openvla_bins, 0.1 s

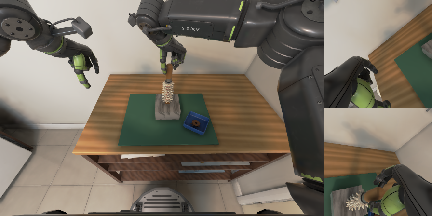R 31 -166 501, 0 66 75, 67 -56 49, 38, tips 15 20 124, 24 73 125, 6 73 125, -10 40 64, -21 39 57. L -240 -107 414, -1 66 75, 0 75 -66, 47, tips 15 -4 123, 15 -89 124, 6 -44 74, -10 -41 66, -22 -39 60. Base. Head 0 49. Camera 1349, 0 -66 -75

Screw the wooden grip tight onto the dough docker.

128 130 129 128 128 128 43 128 131 128 128 124 128 128 125 128 128 128 128 128 128 128 128 128 128 128 128 128 124 128 128 128 128 128 128 128 128 128 128 128 128 128 128 128 128 128 128 128 128
